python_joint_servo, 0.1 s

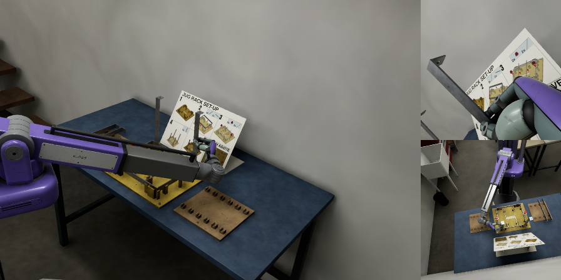R joints 11 72 278 97 -87 -26, 786 86 177, -36 93 0, 92 35 15, 0, tips 15 40 122, 21 54 121, 4 53 123, -12 52 119, -27 75 108. Torso joints 698. Base. Camera -5 -1280 1105, 46 73 -50, 87 -49 9
arm.servo_j([0.196, 1.249, 0.278, 1.685, -1.525, -0.448])
arm.gripper.move(0.000)
arm.move_thumb(0.015, 0.040, 0.122)
arm.move_index(0.021, 0.054, 0.121)
arm.move_middle(0.004, 0.053, 0.123)
arm.move_ring(-0.012, 0.052, 0.119)
arm.move_little(-0.027, 0.075, 0.108)
torso.move(0.698)
base.move(0.000, 0.000, 0.000)

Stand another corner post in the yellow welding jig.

arm.servo_j([0.195, 1.243, 0.279, 1.685, -1.526, -0.455])
arm.move_thumb(0.016, 0.051, 0.117)
arm.move_index(0.021, 0.048, 0.119)
arm.move_middle(0.005, 0.049, 0.121)
